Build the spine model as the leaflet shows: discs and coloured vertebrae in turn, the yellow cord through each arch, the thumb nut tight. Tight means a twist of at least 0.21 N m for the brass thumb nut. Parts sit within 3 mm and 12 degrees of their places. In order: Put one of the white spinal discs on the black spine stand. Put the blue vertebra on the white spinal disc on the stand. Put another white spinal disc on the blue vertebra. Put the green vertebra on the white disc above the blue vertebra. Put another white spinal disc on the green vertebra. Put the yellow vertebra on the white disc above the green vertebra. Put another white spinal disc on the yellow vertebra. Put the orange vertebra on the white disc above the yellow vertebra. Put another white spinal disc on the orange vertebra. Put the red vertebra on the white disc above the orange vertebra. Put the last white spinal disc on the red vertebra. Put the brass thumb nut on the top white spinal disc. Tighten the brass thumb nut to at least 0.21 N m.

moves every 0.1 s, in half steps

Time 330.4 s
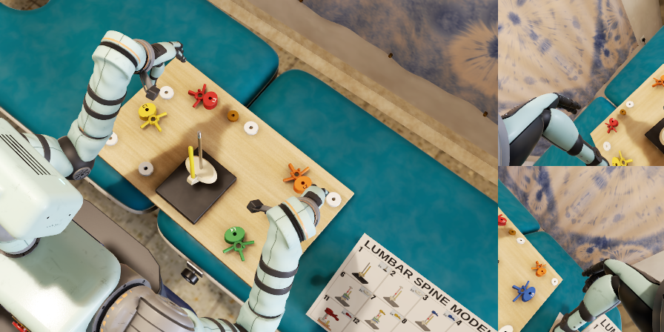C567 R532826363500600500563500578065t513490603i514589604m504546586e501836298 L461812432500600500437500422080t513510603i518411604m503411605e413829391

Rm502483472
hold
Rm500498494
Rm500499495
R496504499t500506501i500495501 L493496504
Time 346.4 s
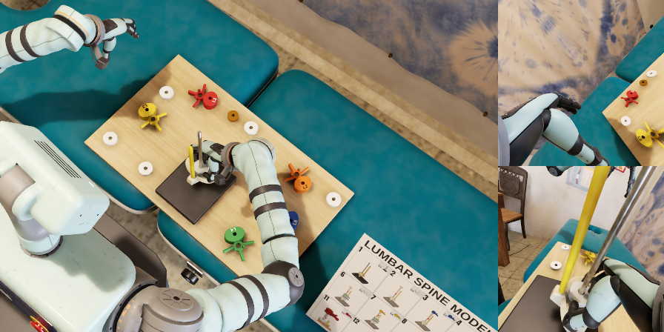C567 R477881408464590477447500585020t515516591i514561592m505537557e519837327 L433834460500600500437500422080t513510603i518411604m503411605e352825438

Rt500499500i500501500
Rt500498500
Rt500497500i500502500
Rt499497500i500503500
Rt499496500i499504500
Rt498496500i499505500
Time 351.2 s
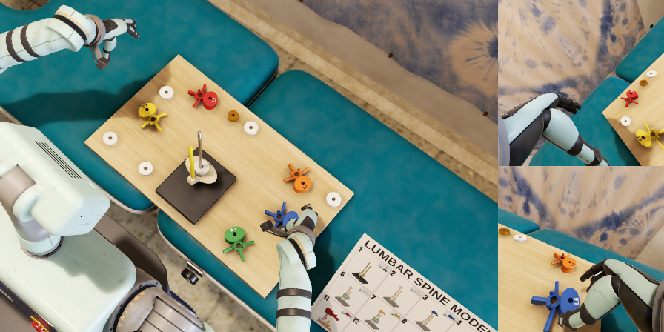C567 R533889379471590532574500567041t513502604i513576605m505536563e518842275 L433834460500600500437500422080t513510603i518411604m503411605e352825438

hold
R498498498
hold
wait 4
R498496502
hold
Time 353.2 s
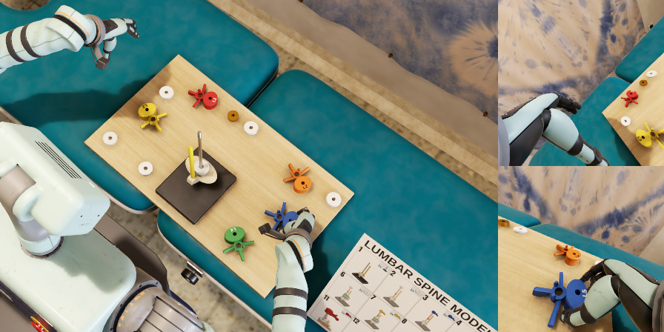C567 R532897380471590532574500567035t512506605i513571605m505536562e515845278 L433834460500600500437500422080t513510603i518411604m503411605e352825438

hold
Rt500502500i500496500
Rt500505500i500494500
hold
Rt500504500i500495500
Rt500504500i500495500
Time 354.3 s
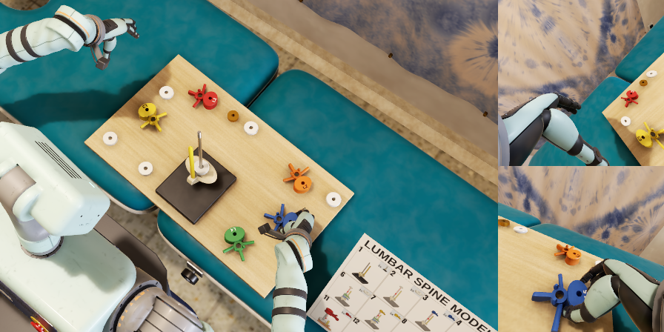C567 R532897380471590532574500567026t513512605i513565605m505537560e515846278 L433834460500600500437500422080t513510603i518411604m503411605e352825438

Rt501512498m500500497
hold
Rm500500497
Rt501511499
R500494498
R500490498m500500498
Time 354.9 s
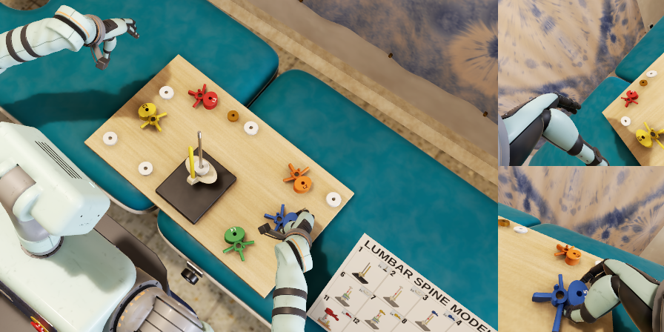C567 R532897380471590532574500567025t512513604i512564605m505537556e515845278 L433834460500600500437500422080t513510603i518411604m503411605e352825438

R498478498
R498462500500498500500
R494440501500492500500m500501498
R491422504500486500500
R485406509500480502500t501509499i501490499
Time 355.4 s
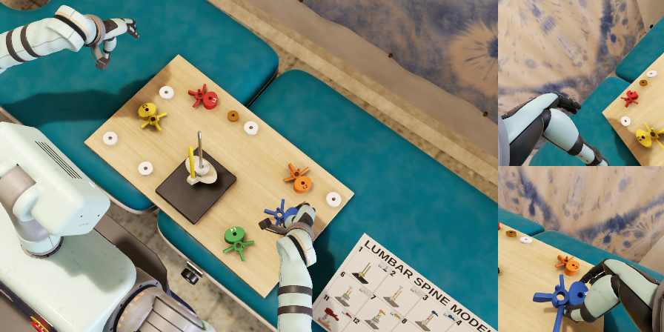C567 R531885380470590531570500571025t513513605i512564605m505537553e520840276 L433834460500600500437500422080t513510603i518411604m503411605e352825438

R478396513500472502500t501511498i502489498
R470392514500468502500
R465394517500468502500
R461396520500466502500
R456398523500464502500e535452540
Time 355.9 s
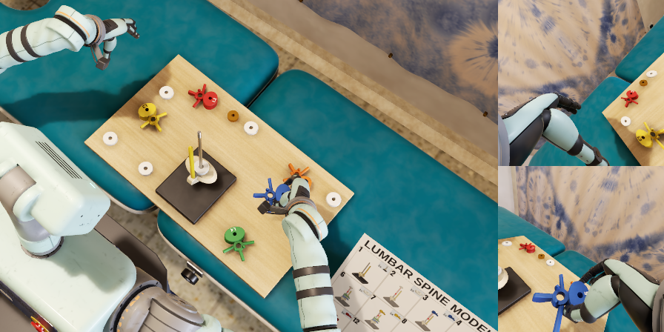C567 R523857385462590521548500588025t513513604i513563605m505538553e533823281 L433834460500600500437500422080t513510603i518411604m503411605e352825438

R450402526500464502500e529460551
R445404529500464502500e526460560
R437410533498462502500e522464571
R432416536498462502500
R424426540500460502500
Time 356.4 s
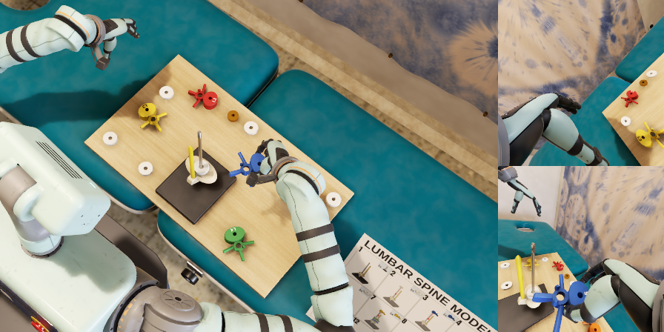C567 R507833393456590506515501599025t513513604i513563605m505538553e540813298 L433834460500600500437500422080t513510603i518411604m503411605e352825438

R419434543500460502500
R413446546500460502500
R409460547500460502500
R417478543500464502500
R430492537500470502500e469508580
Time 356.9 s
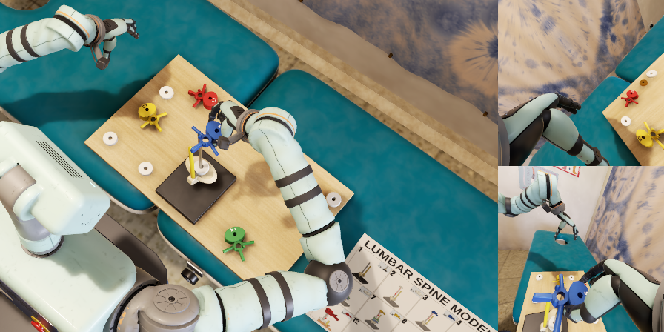C567 R484821405456589488478502598025t513513604i513563605m505538553e537808324 L433834460500600500437500422080t513510603i518411604m503411605e352825438

R451504522500480500500
R471514510502490500500t501509499i500491499
R490512502502496502500t501508499i500493499
R500508498t501504500i500496500m500500501
Rm500500502
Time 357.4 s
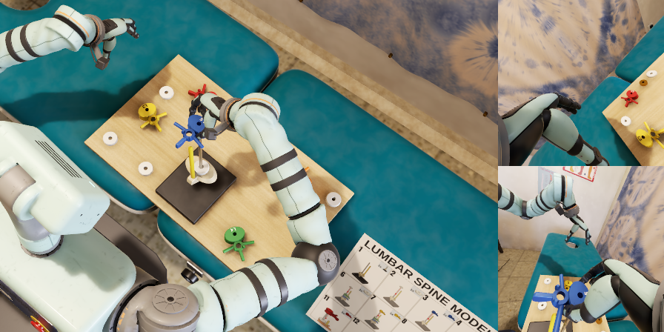C567 R477824409457589484468501595025t513513604i513564605m505538553e533811332 L433834460500600500437500422080t513510603i518411604m503411605e352825438

hold
Rm500500502
hold
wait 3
R501496496
hold
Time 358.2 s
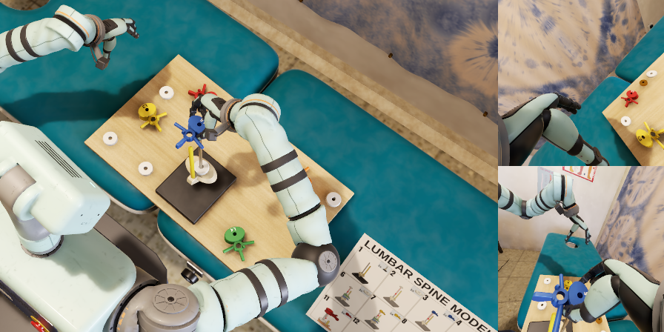C567 R477824409457589484468501595026t513513605i513564606m505538555e533811331 L433834460500600500437500422080t513510603i518411604m503411605e352825438

R499498496
R499498496
hold
R499496496502498498500
R497496495505496493500
R497498495508496488500
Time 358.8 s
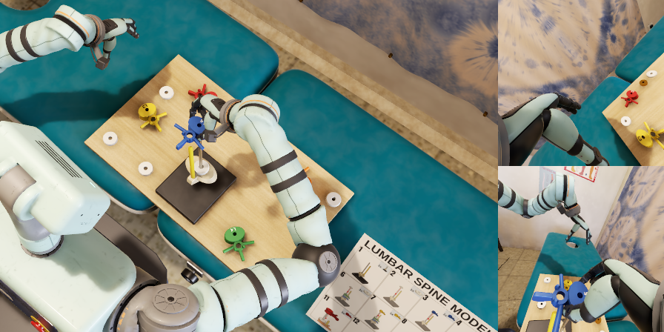C567 R477824408459590485467501594026t513513605i513564606m505538555e533811331 L433834460500600500437500422080t513510603i518411604m503411605e352825438

R499498494506496491500
R499498496
R500502498
R500504498
R499504496
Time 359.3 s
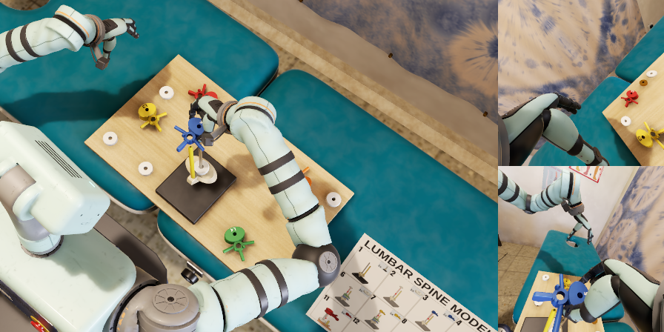C567 R477825408463592487465500594026t513513605i513564606m505538555e533811331 L433834460500600500437500422080t513510603i518411604m503411605e352825438

R499504496
R500504498
R500506498
R500508498t499505499m500499501
R499512496
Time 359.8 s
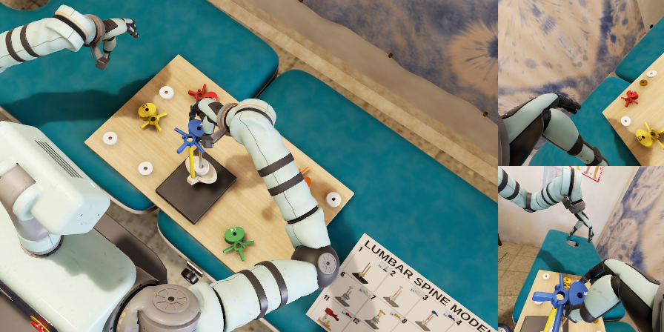C567 R477828408463592487465500594025t513513605i513564606m505537556e533813331 L433834460500600500437500422080t513510603i518411604m503411605e352825438

R499520496
R500524498
R500522498
R500516498
R500512498
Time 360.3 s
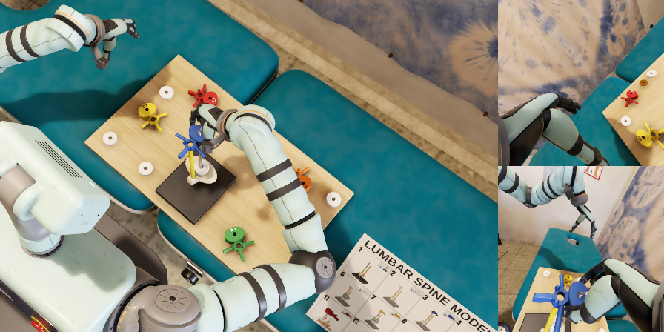C567 R477834408463592487465500594025t512513604i513564606m505537556e532817329 L433834460500600500437500422080t513510603i518411604m503411605e352825438

R499510496
R499510496
R500512498
R502516498
R502524498
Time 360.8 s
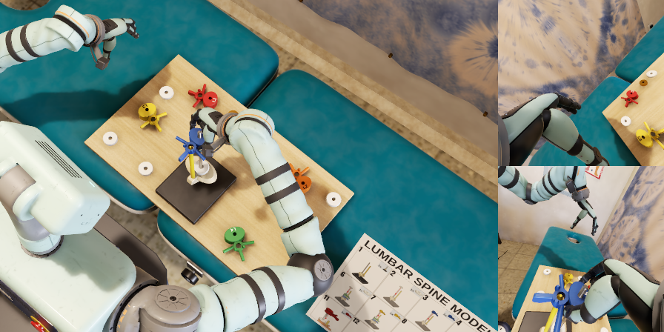C567 R477838408463592487465500594025t512513604i513564606m505537556e531819328 L433834460500600500437500422080t513510603i518411604m503411605e352825438

R500532498e489528494
R500540498e486532493
R500548498e486534491
R500554498e484536489
R501562496
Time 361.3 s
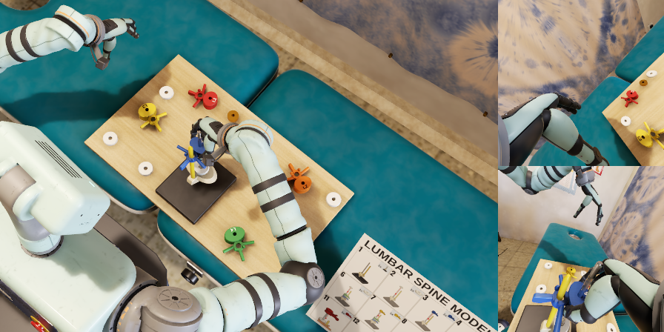C567 R477851408463592486465500594025t513512604i513564606m505537556e528828326 L433834460500600500437500422080t513510603i518411604m503411605e352825438

R499566496
R500566498t501505500i500494499
R500560498t501507500i500493499m500500499
R500546498t501508500i500492499m500501498
R500532498t501509499i501491498
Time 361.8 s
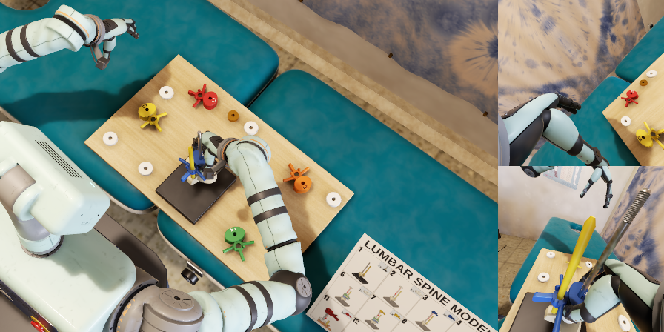C567 R477869408463592486465500594025t513513605i512564605m505537556e523836323 L433834460500600500437500422080t513510603i518411604m503411605e352825438

R499520496t501508499i501493499m500501498
R500512498t500504499i501496499m500500499
R502508498m500500501
R502506498
R500504498
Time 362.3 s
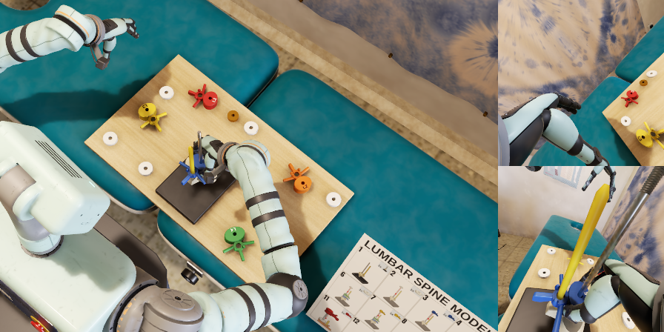C567 R477873408463592487465500594026t513513604i513564605m505538555e521838322 L433834460500600500437500422080t513510603i518411604m503411605e352825438

R500502498
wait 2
Rt500502500i500498500
Rt500499500i500499500
Ri500501500
Rt500498500i500502500
Rt500497500i500503500
Rt500496500i500503500
Rt500496500
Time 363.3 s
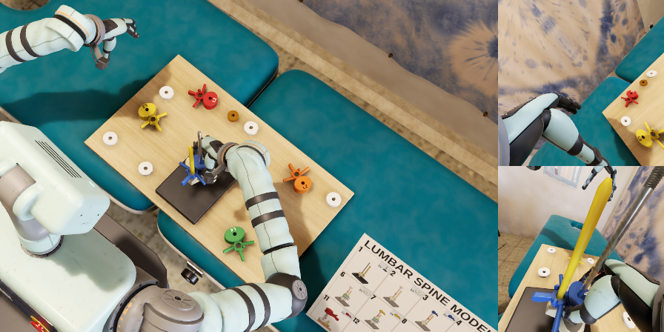C567 R477874408463592487465500594029t513510604i513567605m505538555e521839322 L433834460500600500437500422080t513510603i518411604m503411605e352825438

hold
Rt500498500
Rt500499500
R504494499t500496500i500505500m500500502
R513488502t500494500i500508500m500499504
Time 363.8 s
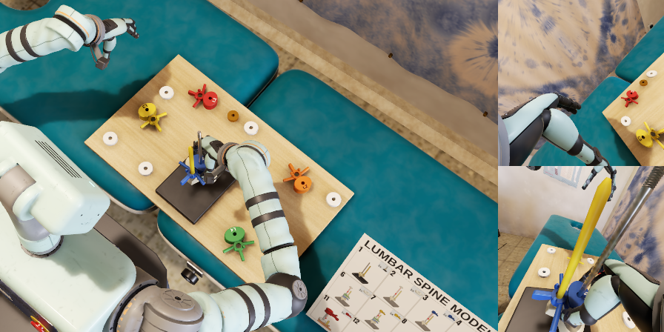C567 R477874408463592487465500594034t513507604i513569605m505538556e521839322 L433834460500600500437500422080t513510603i518411604m503411605e352825438

R526480507t500495500m500500505
R539474513m500499504
R544472514i500502500m500500503
R539472513
R528480509
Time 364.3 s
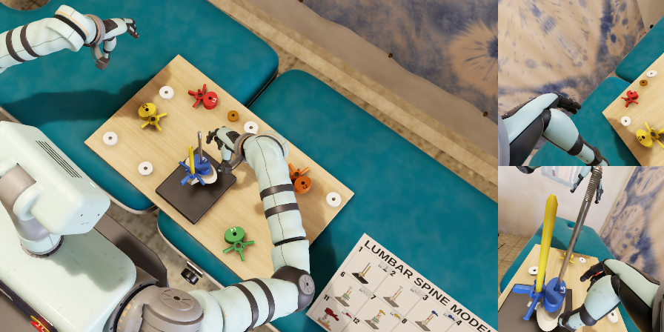C567 R487868412463592486465500594042t513502604i513576605m505537561e524833324 L433834460500600500437500422080t513510603i518411604m503411605e352825438

R513490502m500500501
hold
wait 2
Rt500499500i500502500
Rt500495500i500506500
Rt499491500i500510500
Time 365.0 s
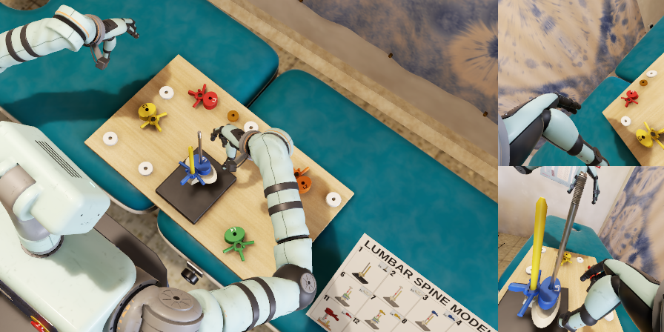C567 R489867412463592487465500594045t513500604i513578605m505537562e525833325 L433834460500600500437500422080t513510603i518411604m503411605e352825438

Rt499489499i500511499
Rt500492499
hold
hold
hold
R504496487500502500500t500502501i500497501
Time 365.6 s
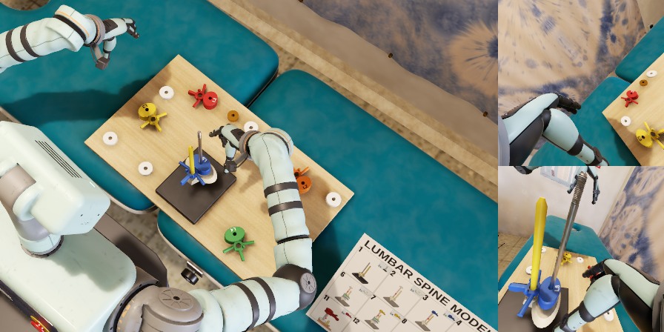C567 R489867412463592487465500594060t513489603i513587604m505537562e525833325 L433834460500600500437500422080t513510603i518411604m503411605e352825438

R509494474t500508501i500492499
R511488453500504500500t500511498i500488493
R511486433500508500500t500512494i500488489e517504433
R502482416500512502500i500490487
R487480407500514502500i500497494
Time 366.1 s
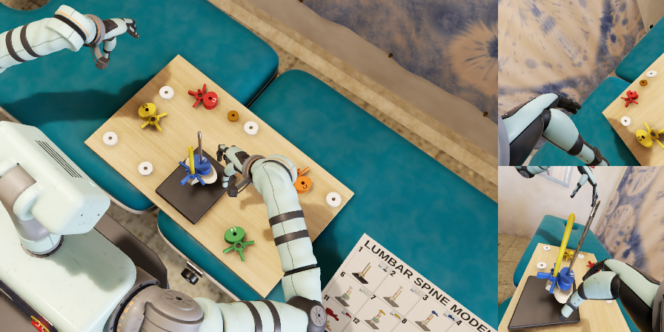C567 R490864395462592490473499596032t517509603i513570593m505537562e529833309 L433834460500600500437500422080t513510603i518411604m503411605e352825438

R463480409498518502500t497498492i500498496
R442482422498520502500e496506431
R422488438498524502500t499499488i500499499e483522456
R409494455498528502500t499501493e472538481
R403502475498530502500t500503495e453558507
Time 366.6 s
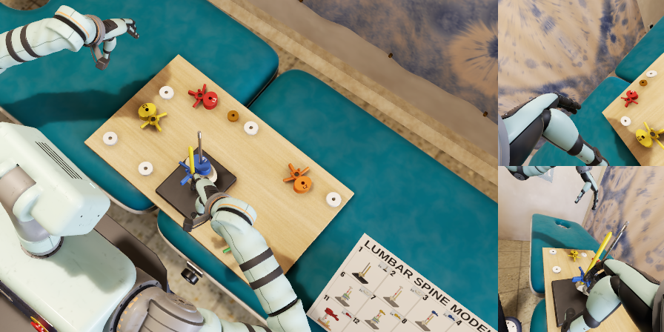C567 R471861379460592499496500600032t513508593i513569592m505537562e527837293 L433834460500600500437500422080t513510603i518411604m503411605e352825438

R401510493498532502500t500503500i501495499e432574526
R404520511500536502500t500500499i500499500
R412528528500538502500t500501499i500501500
R423538544500540502500
R436548556500540502500
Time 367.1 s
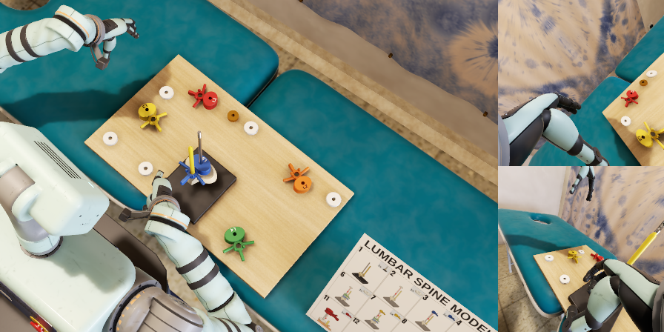C567 R448869387460591513531500595030t513510591i513569591m505537562e501858302 L433834460500600500437500422080t513510603i518411604m503411605e353825438

R452556565502536500500
R467560570502534500500e428520539
R484564573502534502500e445510542
R495566575502532502500e454504544
R501560567502526500500e464498544
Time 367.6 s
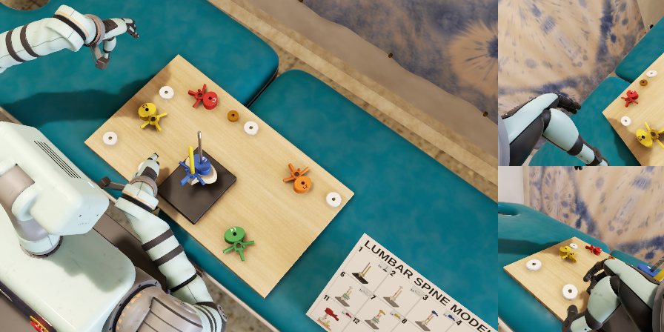C567 R441887407465590525559500581030t513510591i513569591m505537562e482864313 L433834460500600500437500422080t513510603i518411604m503411605e353825438

R507550556502522500500e473494538
R508534539500516500500e483494528
R507522523500508500500
R506510509502504500500
hold
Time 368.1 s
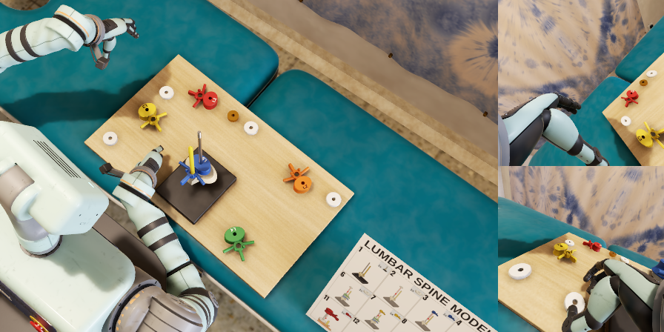C567 R443894415468590529567500574030t513510591i513569591m505537562e477863320 L433834460500600500437500422080t513510603i518411604m503411605e353825438

R502498498
hold
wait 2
R500508498
R500520498
R500526498
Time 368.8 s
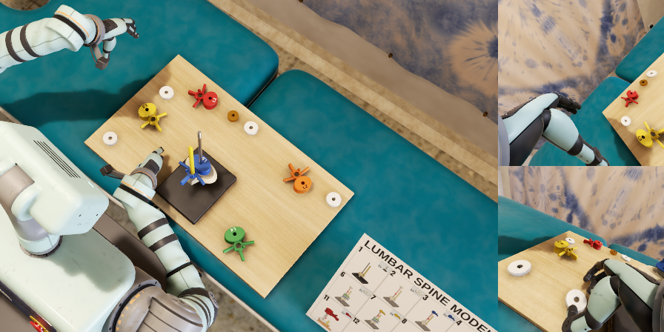C567 R443897416468590530567500574030t513510591i513569591m505537562e477863320 L433834460500600500437500422080t513510603i518411604m503411605e353825438

R500526498t500501500
R500520498t500503500i500498500m500500499
R500514498t500501500m500500501
R500512498m500500501
R502510498
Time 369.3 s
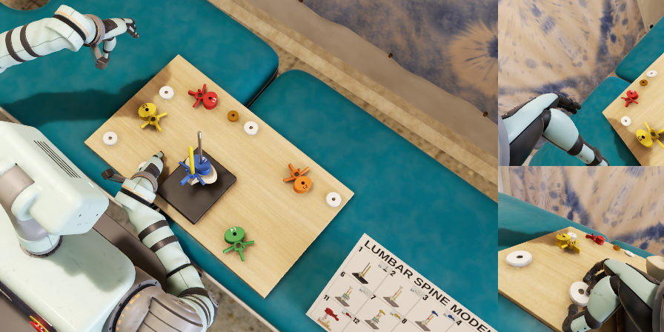C567 R442902416468590530567499574028t513512591i513567591m505537563e477863320 L433834460500600500437500422080t513510603i518411604m503411605e353825438

R502506498
Rt499500500m500500499
Rt500505500i501495500
hold
hold
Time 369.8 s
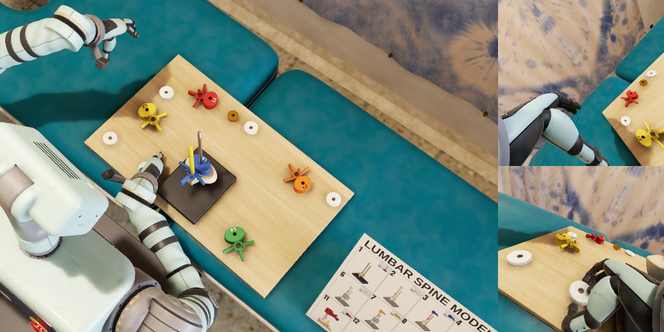C567 R442903415468590529567500574025t514512591i514563591m505537562e477863320 L433834460500600500437500422080t513510603i518411604m503411605e353825438

Ri500495500
Ri500495500
Rt499504500
Rt498499500i500500501
Rt498501500i500499500m500500499
Rm500500498
